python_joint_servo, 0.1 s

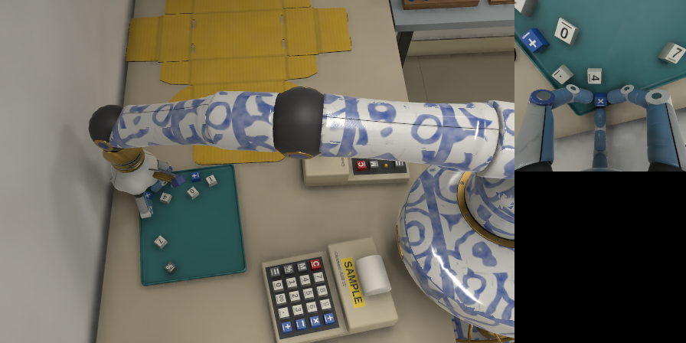R joints 6 81 -19 37 21 64 -58, 690 -128 12, 0 0 -100, 77 64 0, 24, tips 0 -20 133, 17 10 133, -17 10 133. Torso joints 592. Base. Camera 443 350 974, 2 -48 -88, -100 4 -4
arm.servo_j([0.102, 1.407, -0.326, 0.648, 0.362, 1.124, -1.008])
arm.gripper.move(0.024)
arm.move_thumb(0.000, -0.020, 0.133)
arm.move_index(0.017, 0.010, 0.133)
arm.move_middle(-0.017, 0.010, 0.133)
torso.move(0.592)
base.move(0.000, 0.000, 0.000)

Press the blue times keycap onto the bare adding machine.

arm.servo_j([0.102, 1.410, -0.325, 0.648, 0.363, 1.119, -1.009])
arm.gripper.move(0.025)
arm.move_thumb(0.000, -0.021, 0.133)
arm.move_index(0.018, 0.010, 0.133)
arm.move_middle(-0.018, 0.010, 0.133)
